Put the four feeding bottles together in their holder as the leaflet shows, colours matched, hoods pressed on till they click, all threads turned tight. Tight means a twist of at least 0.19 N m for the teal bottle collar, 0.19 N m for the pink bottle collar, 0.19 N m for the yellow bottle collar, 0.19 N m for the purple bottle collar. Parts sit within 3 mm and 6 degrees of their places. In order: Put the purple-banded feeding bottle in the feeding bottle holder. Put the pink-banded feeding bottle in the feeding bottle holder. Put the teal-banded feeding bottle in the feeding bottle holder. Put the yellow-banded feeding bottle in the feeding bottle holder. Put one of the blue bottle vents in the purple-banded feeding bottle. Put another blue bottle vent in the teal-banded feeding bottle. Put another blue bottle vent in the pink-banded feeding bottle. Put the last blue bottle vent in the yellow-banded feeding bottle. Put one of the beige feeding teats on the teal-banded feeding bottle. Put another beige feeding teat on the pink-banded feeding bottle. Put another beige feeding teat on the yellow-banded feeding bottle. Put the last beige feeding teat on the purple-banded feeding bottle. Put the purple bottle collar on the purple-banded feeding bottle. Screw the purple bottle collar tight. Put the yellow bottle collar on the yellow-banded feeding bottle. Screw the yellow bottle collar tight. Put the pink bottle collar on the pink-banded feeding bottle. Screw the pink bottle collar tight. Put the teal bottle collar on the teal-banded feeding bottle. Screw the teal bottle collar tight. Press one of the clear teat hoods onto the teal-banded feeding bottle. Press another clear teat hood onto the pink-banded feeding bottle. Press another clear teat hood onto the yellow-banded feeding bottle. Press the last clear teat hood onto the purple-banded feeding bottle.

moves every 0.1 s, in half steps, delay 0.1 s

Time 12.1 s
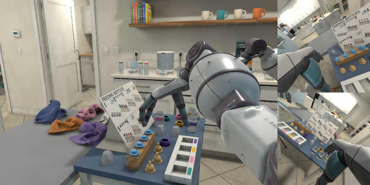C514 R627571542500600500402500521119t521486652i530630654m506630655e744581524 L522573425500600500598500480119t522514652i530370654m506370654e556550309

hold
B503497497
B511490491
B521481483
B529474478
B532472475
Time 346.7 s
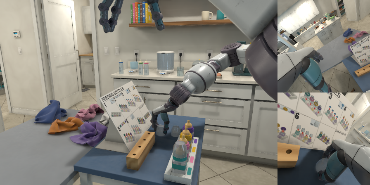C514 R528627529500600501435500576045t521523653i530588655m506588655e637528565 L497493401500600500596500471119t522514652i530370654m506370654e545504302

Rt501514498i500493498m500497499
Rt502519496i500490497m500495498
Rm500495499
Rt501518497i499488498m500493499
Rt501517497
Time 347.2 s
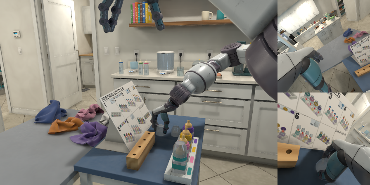C514 R528627529500600501435500576042t522526653i530587654m505589654e637528565 L497493401500600500596500471119t522514652i530370654m506370654e545504302

R502488496m501493498e501488502
R502468490e503480503
R506448472500498500500e503474503
R513438446501492502500e501476502
R519436422503486503500e496476498
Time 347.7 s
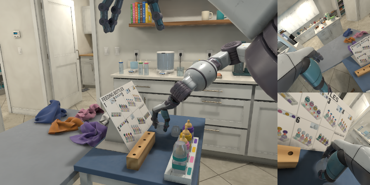C514 R529618523499600501433499574042t521525653i530587655m506588654e638524566 L497493401500600500596500471119t522514652i530370654m506370654e545503302

R521438408505482503500e490478498
R518438405504480502500e482478494
R511434409504478502500e477474491
R505428411504476505500e474468487
R503424412504476505500
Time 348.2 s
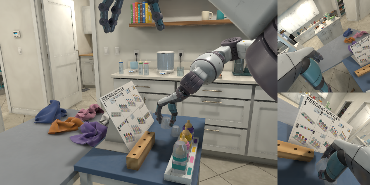C514 R533601500495600505421493561042t521525653i530587655m506588654e634517564 L496493401500600500596500471119t522514652i530370654m506370654e545504302

R508432408504478505500
R516446402503478503500e464478481
R526464396503478503500e460482479
R531472392502478506500e455486477
R535482394502478506500e450494471
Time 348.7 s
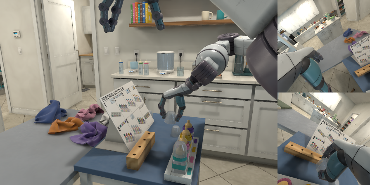C514 R537589478490599507412488546042t521525653i530587655m506588654e624512559 L497493401500600500596500471119t522514652i530370654m506370654e545503302

R536488396501480504500e447498466
R534494405503484503500e443502461
R530504419501490502500e445506465
R520518445500494500500e459512472
R510534471e475520482
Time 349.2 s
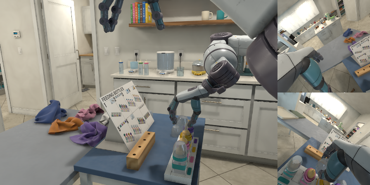C514 R545587455485599507407484533042t521525653i530587655m506588654e611513551 L497493401500600500596500471119t522514652i530370654m506370654e545504302

R504550492e488530492
R503558500e493536495
R501548502e497526500
Re499514498
hold
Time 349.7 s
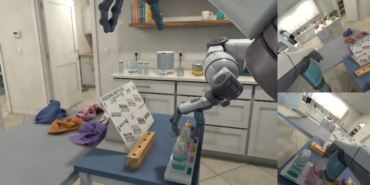C514 R546599453486599506407484532042t521525653i530587655m506588654e609520549 L497493401500600500596500471119t522514652i530370654m506370654e545503302

R500500500
hold
hold
hold
hold
R498498501
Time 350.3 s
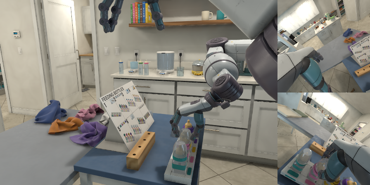C514 R546599453486599506407484532042t521525653i530587655m506588654e609520549 L497493401500600500596500471119t522514652i530370654m506370654e545503302

hold
hold
hold
R503508500
R503516500
R498514501
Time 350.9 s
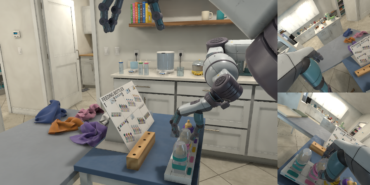C514 R546600453486599506407484533042t521525653i530587655m506588654e609521549 L497493401500600500596500471119t522514652i530370654m506370654e545503302

R491506502
R490504503496500493500
R490506503493500485500
R493504504492500481500e505488503
R494502502492500481500e504482505
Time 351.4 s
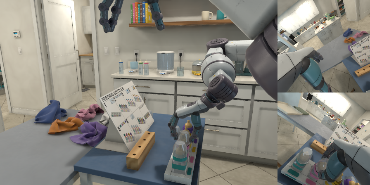C514 R544602453494600503406493533042t521525653i530587655m506588654e610520550 L497493401500600500596500471119t522514652i530370654m506370654e546503302

hold
hold
R500500500
R500500500500500500500
hold
R500504500
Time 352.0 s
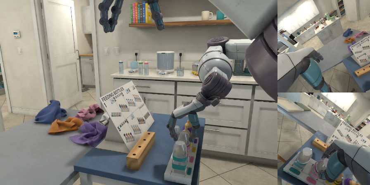C514 R544602453499600501406499533042t521525653i530587655m506588654e610519550 L497493401500600500596500471119t522514652i530370654m506370654e545504302

R500508500
R500514500
R500514500
R500518500
R500522500
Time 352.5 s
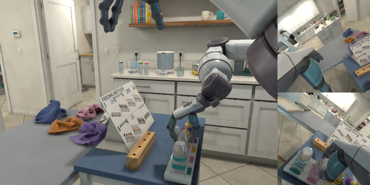C514 R544603453499600501406498533042t521525653i530587655m506588654e610520550 L497493401500600500596500471119t522514652i530370654m506370654e545504302

R501522502
R501524502
hold
R500522503500500497500
hold
hold
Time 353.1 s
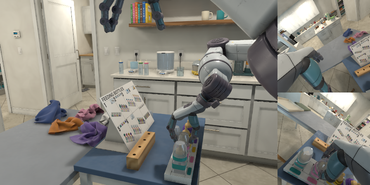C514 R544604453499600501406499533042t521525653i530586655m506588654e610520550 L497493401500600500596500471119t522514652i530370654m506370654e545504302

hold
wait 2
R501510502t501512498i500493498m500496499
R501502502t500503500i500498500m500499500
R501502502t500499500i500501500m500501500
hold
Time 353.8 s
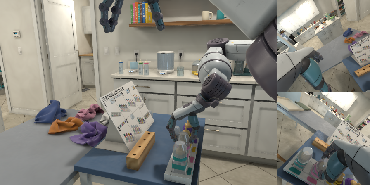C514 R544603453500600501406499533045t521523653i530587655m506589654e610520550 L496493401500600500596500471119t522514652i530370654m506370654e545504302

Rt500499500i500501500m500501500
Ri500501500m500501500
R500500500t500497500i500504500m500504500
R500494500t500492500i500511500m500509500
R500476500t500490500i500514499m500511500e501480502
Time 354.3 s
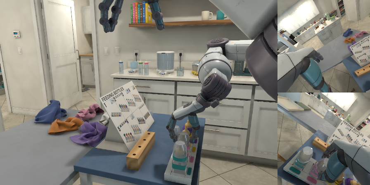C514 R544603453500600501406500533057t521518653i530595655m506595654e610520550 L497493401500600500596500471119t522514652i530370654m506370654e545504302

R500456500t500489500i500513500m500512501e504472502
R501448507t500494500e513466510
R505454519t500498500
R512470547
R518480573e576486552
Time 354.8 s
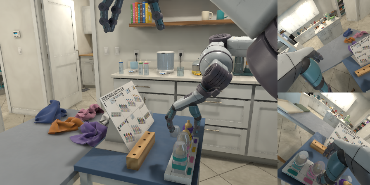C514 R545592457500600501406499533074t521511653i530605655m506605655e615514554 L497493400500600500596500471119t522514652i530370654m506370654e546503301

R526488595e601492560
R532492606e616492563
R536494610e625498558
R539504611e627506551
R529508611e625508543
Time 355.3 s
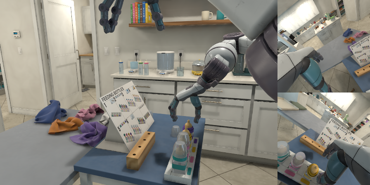C514 R553591484500600501406499533074t521511653i530605655m506605655e644513568 L497493401500600500596500471119t522514652i530370654m506370654e545504302

R523522608e613514531
R508540605e592522521
R494558600e568520514
R482568595
R474570588
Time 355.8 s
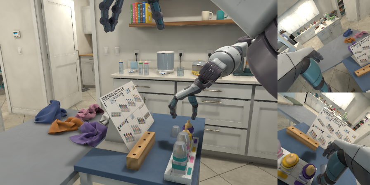C514 R554601510500600501406500533074t521511653i530605655m506605655e665517574 L497493401500600500596500471119t522514652i530370654m506370654e546503302

R474570578
R476566569498500501500
R484558547
R492548525e490510498
R495528507e492504499
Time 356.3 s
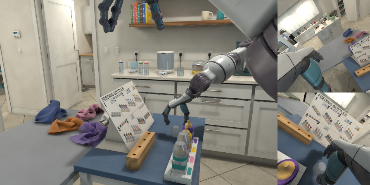C514 R549618524500600500405500533074t521511653i530605655m506605655e667522574 L497493401500600500596500471119t522514652i530370654m506370654e545504302

hold
hold
hold
hold
hold
R500518500t500503500i500499500m500498500
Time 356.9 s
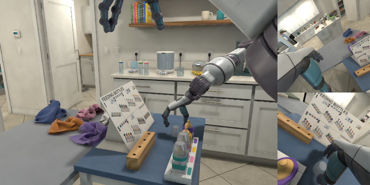C514 R549618524500600500406500533074t521511653i530605655m506605655e666522574 L497493401500600500596500471119t522514652i530370654m506370654e545504302

R500536500t500506500i500495500m500495500
R500544500t500506500
R499534498t500505500i500496500m500495500
R500520500t500504500i500495500m500494500
Rt500504500i500495500m500494500
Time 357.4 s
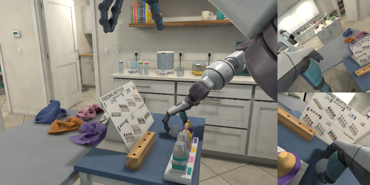C514 R548627524500600500406500533059t521518653i530599655m506597655e664525573 L496493401500600500596500471119t522514652i530370654m506370654e545504302

Ri500495500m500494500
Rt500503500i500495500m500494500
Rt500503500i500494500m500494500
R500502500t500504500i500494500m500494500
Rt500504500i500494500m500494500
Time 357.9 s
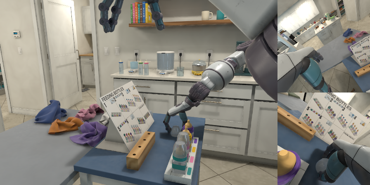C514 R549627524500600500406500533047t521522653i530591655m506589655e664525573 L497493401500600500596500471119t522514652i530370654m506370654e545504302

Rt500499500i500494500m500499500
R500500500i500498500
Rt500507499i500496499m500497499
Rt501516498i500493498m500494498
Rt502520497i500490498m500493498
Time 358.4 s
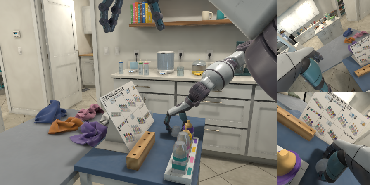C514 R548627524500600500406500533044t521523653i530587655m506587655e664525573 L497493401500600500596500471119t522514652i530370654m506370654e545504302

Ri499490498
Rt501519497i499489498m501492498
hold
R499486496
R498462491t501516497i500490498m500493498
R492436478t501513498i500492498m500494498e494474499
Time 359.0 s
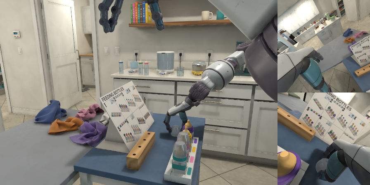C514 R548623524500600500406500533043t521524653i530587655m506587655e665525574 L496493401500600500596500471119t522514652i530370654m506370654e545504302

R487420456500502500500e479470496
R483410439501510502500t501514498e465470495
R486408432501520504500e458476493
R490408431499528508500t501516497i499491498m500493498e449476488
R497406430499532508500t501518497i499490498
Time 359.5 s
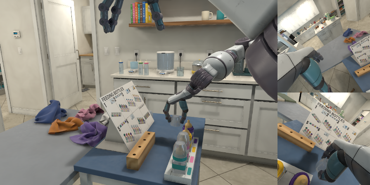C514 R545602510496600500410496544043t521524653i530587655m506587655e657518572 L496493401500600500596500471119t522514652i530370654m506370654e546503302

R506414422499534508500t502519497i500489498m500492498
R516430412502534509500
R522452400502534509500e394486462
R525472392504534507500e374492450
R523490396502530506500e371500440
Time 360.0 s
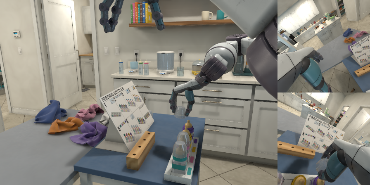C514 R549585488487599502428489568042t522524653i530587655m505586655e636514565 L497493401500600500596500471119t522514652i530370654m506370654e546503301

R521508408503522503500e385514441
R512522436503512503500e418520453
R508540465e453522474
R506554488e479528486
R503560497500500497500t500513498i499493498m501494498e489532493
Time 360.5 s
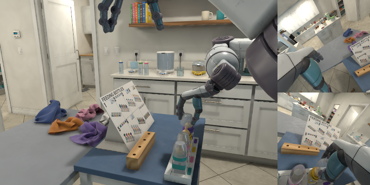C514 R553592473485599505435486575042t522524653i530587655m505586655e618519556 L496493401501600500596499471119t522514652i530370654m506370654e545504302

R500548500e495524497
hold
R500506500t501515497i500492498
Rt501514498
hold
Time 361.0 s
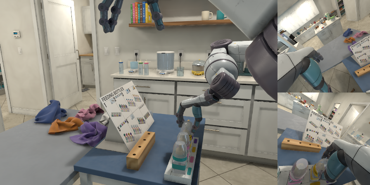C514 R553599473486599505435487575043t521524653i530587654m506587655e617522555 L496493401500600500596500471119t522514652i530370654m506370654e546503301

hold
Rt501517497i499491498
R499504498t501520496i499489498m500493498
R500510497
R499512498
R494508502t501513498i500493499m500494499
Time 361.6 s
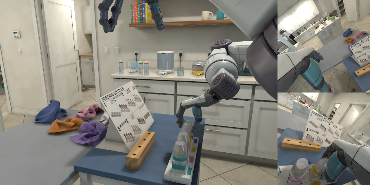C514 R553600473486599505435487575042t521524653i530587655m506587655e617523555 L497493401500600500596500471119t522514652i530370654m506370654e546503301

R490504503499500496500
R488504504496500488500i500492498m501494498
R490506503492500481500
R493506504491500479500t501514498
R496504501493500485500m500494498e500490500
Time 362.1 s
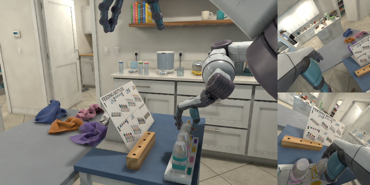C514 R551602474495600502435496576043t521524653i530587655m506587655e617523555 L497493401500600500596500471119t522514652i530370654m506370654e546503301

R498500501496500493500t501514498
hold
hold
hold
R500500500
R500506500
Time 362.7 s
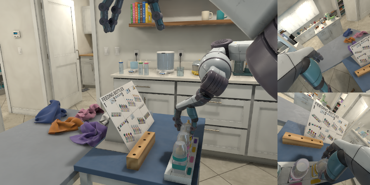C514 R551602474500600499435501576043t521523653i530586655m506586655e617522555 L497493401500600500596500471119t522514652i530370654m506370654e546503302

R500512500
R500516500
R500516500
R500518500t501516497
R500520500t501518496i499491498m500494498
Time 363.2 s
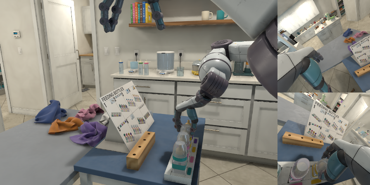C514 R551603474500600499435500576042t521523653i530586654m506586654e617523555 L497493401500600500596500471119t522514652i530370654m506370654e546503301

R501522502t502520496i499490498m501493498
R503522500t502519497i500489498
R503522500
hold
hold
R500520500
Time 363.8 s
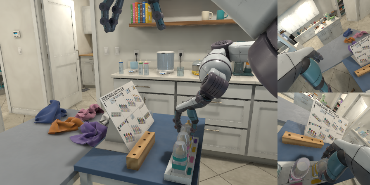C514 R551604474500600500435500576042t521523653i530586654m506586654e617523555 L497493401500600500596500471119t522514652i530370654m506370654e546503301

hold
R500516500t501511499i500494499m500496500
R500506500t500502500i500499500m500499500
R500500500t500499500i500501500m500501500
R502500499
R502500499i500501500m500501500
Rt500499500i500501500m500501500
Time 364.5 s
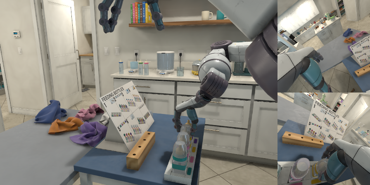C514 R551603474500600499435501576046t521521653i530587654m506588654e617523555 L496493401500600500596500471119t522514652i530370654m506370654e545503302

Rt500496500i500504500m500504500
R500500500t500492500i500512500m500512500
R500488500t500490500i499514500m500514500
R500464500t500490500i499513500m500513500
R498442504t500495500e507464505
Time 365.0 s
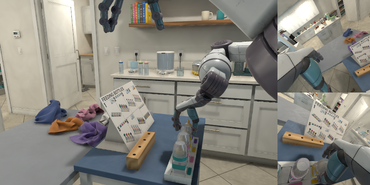C514 R551600474500600499435501576070t521512653i530602655m506602654e618522556 L496493401500600500596500471119t522514652i530370654m506370654e546503302

R496434514
R491438530t501501500
R487454560
R481472588502498499500e570480538
R477488604500494500500e584486543
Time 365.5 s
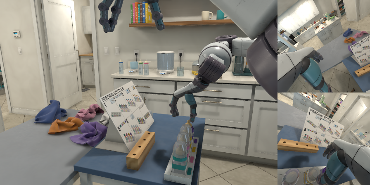C514 R547587487501600500434500575074t522510653i530605655m506605654e628515561 L497493401500600500596500471119t522514652i530370654m506370654e546503301

R476500610500492500500e584494540
R479512613500490500500e587506537
R477514614500490500500e582508531
R477516614500490503500e577506525
R479522613500490503500e573510523
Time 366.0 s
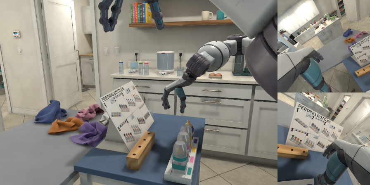C514 R542589513502600500428501570074t522510653i530605655m506605654e648515570 L497493401500600500596500471119t522514652i530370654m506370654e545504302

R480520615500490503500e566510518
R483522615501492502500e558510514
R484522614501492502500e554508513
R486520612500490503500e549508509
R487520614500490503500e542508507
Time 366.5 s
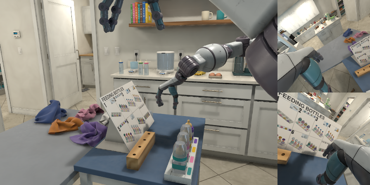C514 R537594542501600500422501563074t522510653i530605655m506605654e662517573 L497493401500600500596500471119t522514652i530370654m506370654e546503302

R487522614500490503500e532508505
R481524613501490502500e521508504
R473528610501492502500e503508500
R461532604501494502500
R449536599
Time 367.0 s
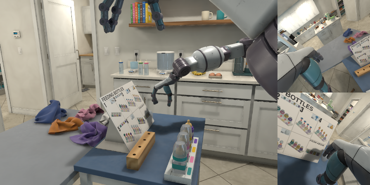C514 R530601572501600500418501557074t522510653i530605655m506605654e665518574 L497493401500600500596500471119t522514652i530370654m506370654e546503301

R438544589
R436550580e435516486
R436554567e429518483
R445556553e434522482
R463554530
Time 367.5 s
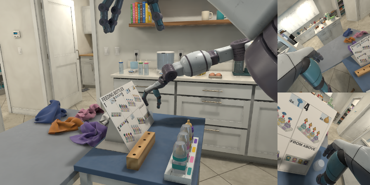C514 R516612589501600500417501556074t522510653i530605655m506605654e649523570 L496493401500600500596500471119t522514652i530370654m506370654e545504302

R482544512
R496526501
R499508498
hold
hold
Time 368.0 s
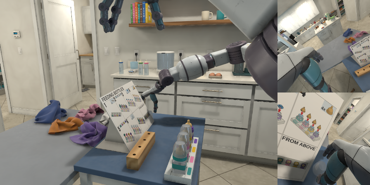C514 R514618591500600500418500557074t522510653i530605655m506605654e646525569 L497493401500600500596500471119t522514652i530370654m506370654e545504302

hold
hold
R499520498t500504500i500497500m500497500
R497538500t500506500i500495500m500495500
R497546500i500495500
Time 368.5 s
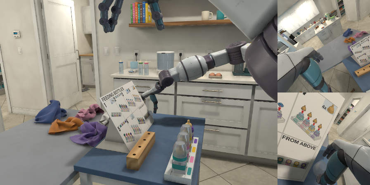C514 R514623591500600500418500557067t522514653i529601655m506602654e644527568 L497493401500600500596500471119t522514652i530370654m506370654e545504302

R497536500t499505500i500495500m500495500
R499522498t499504500i500495500m500495500
Rt500504500i500495500m500495500
Rt500504500i500495500m500495500
Rt500504500i500495500m500495500
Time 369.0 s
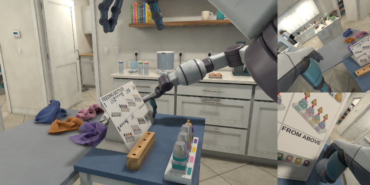C514 R514627591500600500418500557055t521520653i529595655m506595654e643530568 L497493401500600500596500471119t522514652i530370654m506370654e545504302

Ri500495500m500495500
Rt500504500i500495500m500495500
Rt500504500i500495500m500495500
Rt500504500i500495500m500495500
Rt500499500i501500500m499500500
